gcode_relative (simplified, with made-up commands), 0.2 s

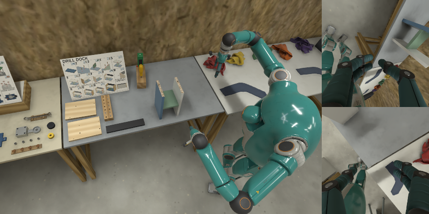R 378 -296 313, 0 0 -100, 0 -100 0, 84, tips 0 -51 146, 12 49 147, -12 50 147. L 440 151 207, 3 -60 -80, 68 -57 46, 12, tips 0 15 145, 12 -13 146, -12 -14 147. Base. Camera 561 758 1235, 9 -58 -81, -97 -24 7

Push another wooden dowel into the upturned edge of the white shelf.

T1 G91 G1 X0.0 Y0.0 Z0.0 A0.0 B0.0 C0.0 S84.1
T2 G91 G1 X1.5 Y24.6 Z-3.8 A5.5 B-4.2 C-8.7 S11.8
